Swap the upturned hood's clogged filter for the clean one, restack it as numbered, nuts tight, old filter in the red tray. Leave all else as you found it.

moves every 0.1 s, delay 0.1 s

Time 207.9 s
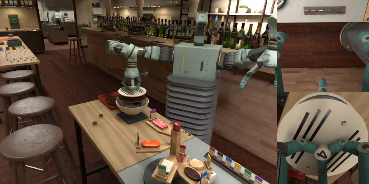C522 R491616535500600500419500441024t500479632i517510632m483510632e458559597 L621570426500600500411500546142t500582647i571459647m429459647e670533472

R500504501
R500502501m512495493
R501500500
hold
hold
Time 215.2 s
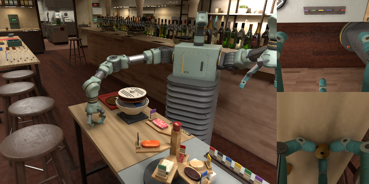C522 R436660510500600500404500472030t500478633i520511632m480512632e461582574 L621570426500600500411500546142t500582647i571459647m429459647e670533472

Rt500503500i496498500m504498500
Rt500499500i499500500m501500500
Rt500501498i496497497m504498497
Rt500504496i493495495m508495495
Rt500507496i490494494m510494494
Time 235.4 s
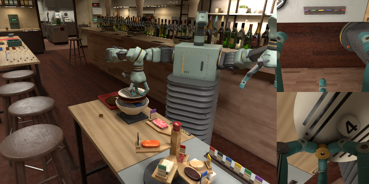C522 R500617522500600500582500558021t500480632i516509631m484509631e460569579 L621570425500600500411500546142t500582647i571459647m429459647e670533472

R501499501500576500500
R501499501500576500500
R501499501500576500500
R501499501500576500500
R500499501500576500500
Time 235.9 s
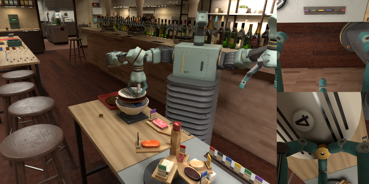C522 R500617522500600500587500451021t500480632i516509631m484509631e460576577 L621570425500600500411500546142t500582647i571459647m429459647e670533472

R500499500500572500500
R500499501500552500500
hold
R501499501
Rt500504498i494496496m505497497
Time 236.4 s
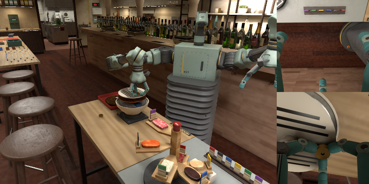C522 R500617522500600500527500404021t500481632i516509632m484509631e461582576 L621570426500600500411500546142t500582647i571459647m429459647e670533472

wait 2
R501498501t500502499i498499499m502499499
R501497501500496500500t500499500i500501500m500501500
R501495501500476500500t500498500i502501500m499501500
R501493501500451500500t500497500i503501500m498501500
R502493501499433500500t500497500i503501500m497501500
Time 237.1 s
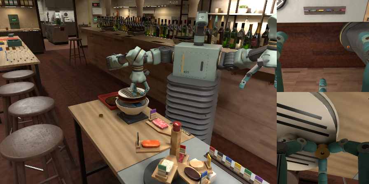C522 R500617522500600500540500408025t500478632i517510632m482510632e461581575 L621570425500600500411500546142t500582647i571459647m429459647e670533472

R501495502499426500500t500496500
R501498502499425500500t500498500i502502500m498501500
R500499502500424500500m499502500
R500499502500424500500i502501500m499502500
R500498502500424500500
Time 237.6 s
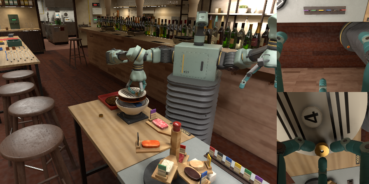C522 R500616522500600500600500493032t500475632i521512632m480512632e460573577 L621570426500600500411500546142t500582647i571459647m429459647e670533472

R500498502499424500500
R500499502499424500500
R500499502500424500500
R500499502500424500500
R499498501500424500500
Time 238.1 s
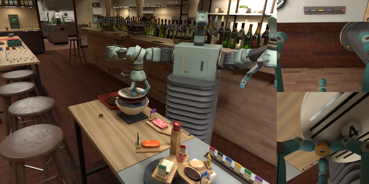C522 R500616523500600500550500587034t500475632i522512632m479513632e460566579 L621570426500600500411500546142t500582647i571459647m429459647e670533472

R499499501499424500500
R499499500499423500500
R500499501499423500500
R500498500500424500500
R500498500500424500500
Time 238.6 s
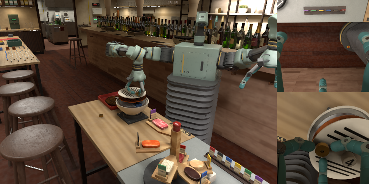C522 R500616523500600500443500582034t500475632i522512632m479513632e460561581 L621570426500600500411500546142t500582647i571459647m429459647e670533472

R500499500500424500500
R500499500500424500500
R500499500499424500500
R500499500499424500500
R501499501500424500500
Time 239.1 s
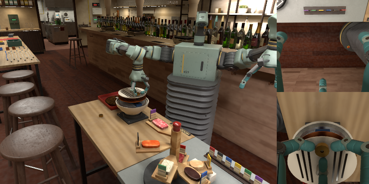C522 R500616522500600500401500484034t500475632i522512632m479513632e461556581 L621570425500600500411500546142t500582647i571459647m429459647e670533472

R501500501500424500500t500505500i497499500m503498500
R501503500500423500500i496498500m504497500
R501505500500427500500t500505500
R501504500500448500500t500499500i496498500m504498500
Rt500500499i499499499m502499499
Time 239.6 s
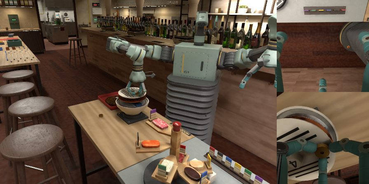C522 R500617522500600500470500405026t500479633i518510632m482510632e461552581 L621570426500600500411500546142t500582647i571459647m429459647e670533472

Rt500503498i495497497m505497497
Rt500506497i494497496m506496496
hold
R500499501499504500500t500507497i494496497m507496496
R500499501500525500500
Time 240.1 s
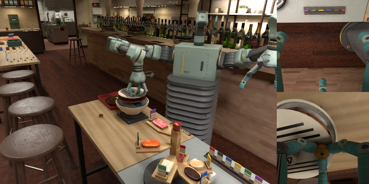C522 R500617522500600500483500401022t500480632i516510631m484509631e462552581 L621570426500600500411500546142t500582647i571459647m429459647e670533472

R500499501500549500500
R500499502500567500500i493496496m507495496
R500499502500574500500
R500499502500576500500t500507496i492495495m508493495
R500499502500577500500t500508496i491494495m508493494
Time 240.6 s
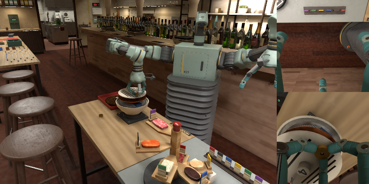C522 R500617522500600500419500442021t500480632i516509631m485510631e461555581 L621570426500600500411500546142t500582647i571459647m429459647e670533472

R500499502500576500500
R501499502500576500500e500508497
R501499502500576500500i491495494m507492494
R501499502500577500500
R501499502500577500500
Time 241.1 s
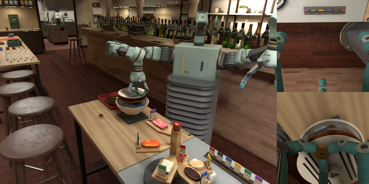C522 R500617523500600500412500548021t500480632i516509631m485510631e460559581 L621570426500600500411500546142t500582647i571459647m429459647e670533472

R501499501500577500500
R502499501500576500500
R502499501500576500500
R502499501501576500500
R502499500501576500500
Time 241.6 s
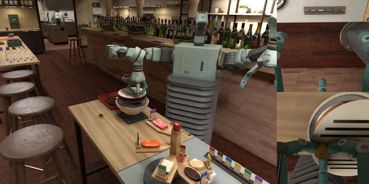C522 R500618523500600500505500600021t500480632i515509631m485509631e460564580 L621570426500600500411500546142t500582647i571459647m429459647e670533472

R501499500501576500500
R501499500500577500500
R501499500499577500500
R501499500500577500500m507491494
R501499500500576500500
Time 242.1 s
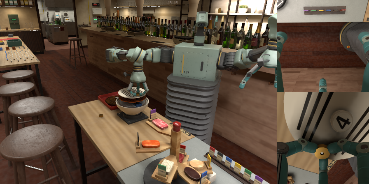C522 R500618523500600500592500538021t500480632i516509631m485510631e460570579 L621570426500600500411500546142t500582647i571459647m429459647e670533472

R500499500500577500500
R500499500500576500500
R500499500500576500500
R500499500500576500500
R500499501500572500500
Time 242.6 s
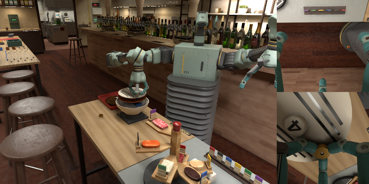C522 R500618522500600500574500433021t500480632i515509631m485509631e460577577 L621570426500600500411500546142t500582647i571459647m429459647e670533472

R500499501500552500500
R500499502500528499500i492495494m506492494
hold
hold
hold
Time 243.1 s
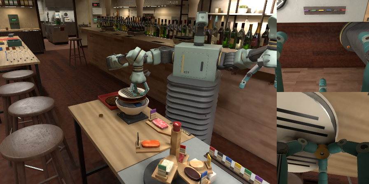C522 R500618522500600500526500404021t500480632i515509631m485509631e461581576 L621570425500600500411500546142t500582647i571459647m429459647e670533472

R500498501t500506497i494495496m505494496
R500496501500496500500t500502499i498498499m502498499
R501494501500475500500t500499500i501500500m499500500
R501492501500451500500t500498500i502501500m498501500
R501492502499433500500t500497499i503501499m498501499
R501495502499426500500t500497499i503502499m497502499
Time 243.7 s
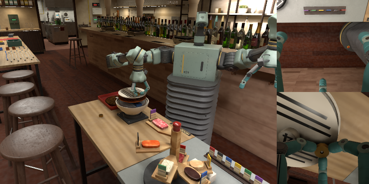C522 R500616522500600500557500418025t500478633i517510632m483510632e461579576 L621570425500600500411500546142t500582647i571459647m429459647e670533472

R501498502499424500500
R501499502500424500500i502501501m497502501
R500499502500424500500t500499501i502501501
R500499502500424500500m498501501
R500499502499424500500
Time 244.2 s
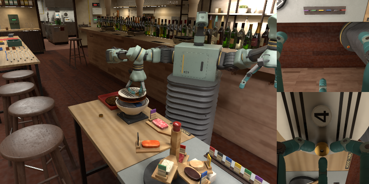C522 R500616522500600500599500515032t500475632i520512632m480512632e460571578 L621570425500600500411500546142t500582647i571459647m429459647e670533472

R500498502499424500500
R500498502499424500500
R499498501500424500500
R499499501500424500500
R500499501500424500500
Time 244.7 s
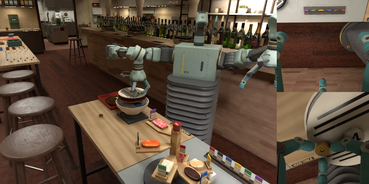C522 R500615523500600500529500596034t500475633i521512632m479512632e460564580 L621570426500600500411500546142t500582647i571459647m429459647e670533472

R500499501499423500500
R500499501499423500500
R499499500499424500500
R500499500500424500500
R500499500500424500500
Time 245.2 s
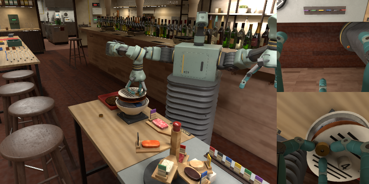C522 R500616523500600500426500568034t500475633i521512632m479512632e460559581 L621570426500600500411500546142t500582647i571459647m429459647e670533472

R500500500500424500500t500505500i497498501m503498501
R500503500499424500500t500506500m504498501
R500505500499428500500i496498500m504498500
R500505501500449500500t500499500i498499500m502499500
R500502501500473500500t500501499i497498498m503498498
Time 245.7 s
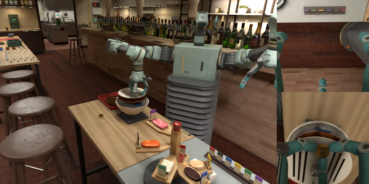C522 R500617522500600500406500465025t500479633i518511633m482510633e461556581 L621570426500600500411500546142t500582647i571459647m429459647e670533472

R500500501500491500500t500505496i493496495m507496495
Rm507496495
hold
R500498501500504500500t500506498i494496497m507496497
R500498502500525500500
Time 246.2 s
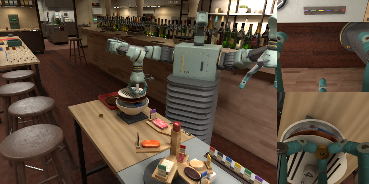C522 R500618522500600500412500452022t500480632i516510631m484509631e461555581 L621570425500600500411500546142t500582647i571459647m429459647e670533472

R500498502500549500500
R500499502500568500500i493496496m506496496
R500499502500574500500
R501499502500576500500t500507496i492496495m505494495
R501499502500576500500t500505497i493497497m504493496
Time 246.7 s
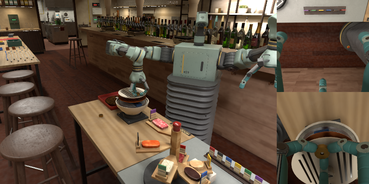C522 R500617523500600500404500527021t500480632i516509632m486510632e460558581 L621570425500600500411500546142t500582647i571459647m429459647e670533472

R501499502500577500500t500506496i493497496m505493495
R501499502500577500500t500507496i492496495m506493494
R502499501500577500500i491495495m507492494
R502499501500576500500t500508496
R502498501500576500500i491495495m508492494
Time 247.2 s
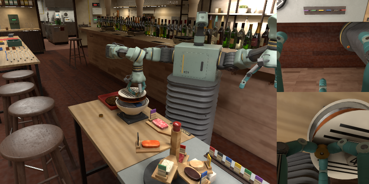C522 R500618523500600500484500599021t500480632i515509631m485510632e460563581 L621570426500600500411500546142t500582647i571459647m429459647e670533472

R502498500501576500500
R502499500501576500500t500507496i493496496m506493495
R501499500501577500500t500506497i493499497m504492496
R501499500499577500500i492499496
R501499500499577500500t500504498i494499497m501492497
